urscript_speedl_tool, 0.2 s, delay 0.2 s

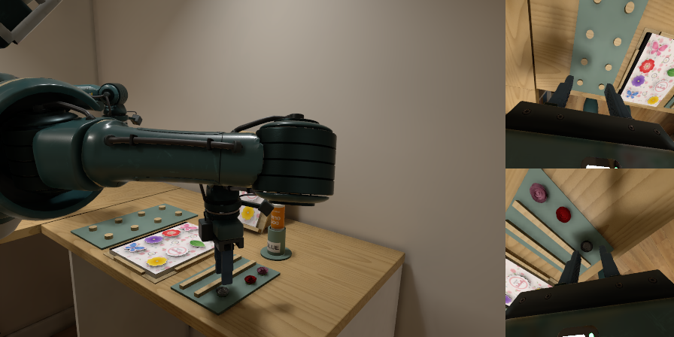R -50 367 662, 1 100 0, 35 0 -94, 34. L -382 248 1038, 1 100 -1, 78 -1 -63, 57. Base. Camera 419, 0 23 97, 100 -2 0

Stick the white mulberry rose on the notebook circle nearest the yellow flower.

speedl(in_tool([0.000, -0.014, 0.018, -0.02, 0.00, 0.69]), a=5) # right
rq_move(175) # right
speedl(in_tool([0.000, 0.000, 0.000, 0.00, 0.00, 0.00]), a=5) # left
rq_move(122) # left
set_base([0.000, 0.000, 0.00])
